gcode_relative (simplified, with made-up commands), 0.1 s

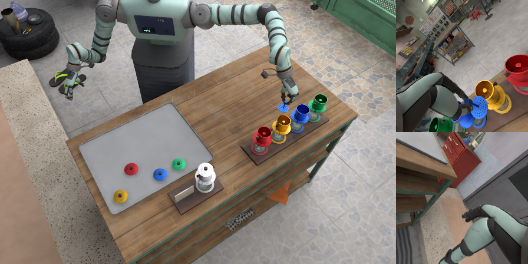R 425 -367 794, 0 0 -100, 94 -33 0, 81, tips 13 -10 103, 18 89 104, 3 90 105. L 525 629 974, 0 -1 -100, -66 -75 0, 2, tips 13 -28 104, 14 -47 105, 6 -38 53. Base. Camera 1401 357 1961, -57 -6 -82, -12 99 0

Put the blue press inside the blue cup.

T2 G91 G1 X-5.9 Y23.8 Z-1.3 A0.0 B0.0 C2.6 S0.0
T2 M100 (thumb) 1.6 -0.7 0.2
